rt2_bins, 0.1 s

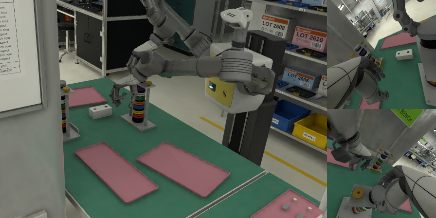R 519 -75 252, 0 0 -100, 98 -17 0, 45, tips 13 20 134, 26 80 135, 7 81 135, -11 47 60. L 635 32 162, 0 0 -100, -77 64 0, 36, tips 14 -24 134, 26 -76 136, 6 -76 135, -11 -43 71. Base. Camera 1110 1216 755, -44 -79 -43, -89 45 9

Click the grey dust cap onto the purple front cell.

0 128 128 125 128 128 128 181 128 128 128 128 128 128 128 128 128 128 128 128 128 128 128 128 128 128 166 128 128 128 128 128 128 128 128 128 128 128 128 128 128 128
